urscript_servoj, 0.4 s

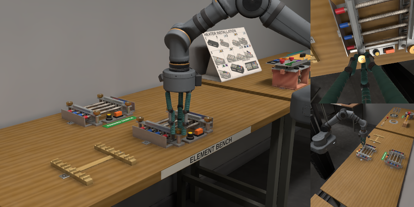R joints -99 72 48 78 -17 63 160, 434 358 55, 0 0 -100, 50 -86 0, 25. Torso joints 737. Base. Camera -287 1232 487, 66 -70 -29, -73 -68 -1
servoj([-1.7343, 1.2615, 0.8450, 1.3531, -0.3034, 1.1030, 2.7929])
rq_move(204)
set_torso([0.737])
set_base([0.000, 0.000, 0.0000])

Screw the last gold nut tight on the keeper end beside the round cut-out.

servoj([-1.6971, 1.2205, 0.8227, 1.4002, -0.2920, 1.0711, 2.4111])
rq_move(174)
set_base([0.000, 0.000, 0.0001])
